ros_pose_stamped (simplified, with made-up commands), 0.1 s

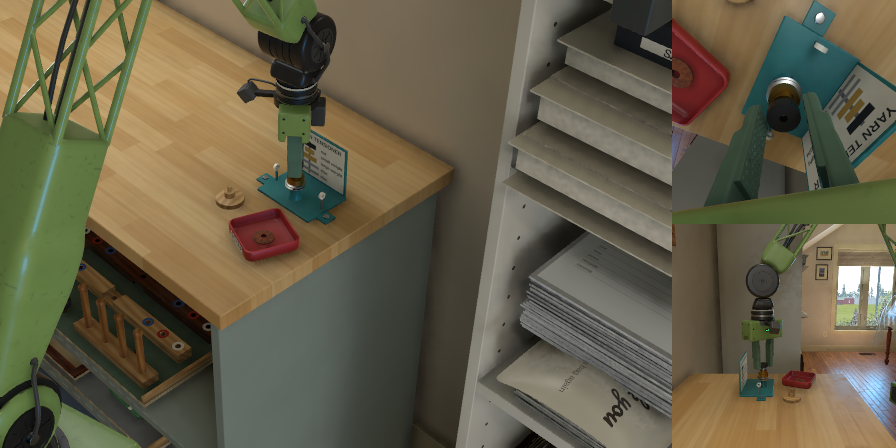R 684 -54 63, 0 0 -100, 88 48 0, 33. Camera -538 -833 1130, 67 39 -63, 52 -86 3
pose: {position: {x: 0.6844, y: -0.0539, z: 0.0628}, orientation: {x: -0.511, y: -0.860, z: 0.000, w: 0.002}}
gripper: {position: 0.0329}

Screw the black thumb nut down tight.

pose: {position: {x: 0.6843, y: -0.0542, z: 0.0628}, orientation: {x: -0.350, y: -0.937, z: 0.000, w: 0.002}}
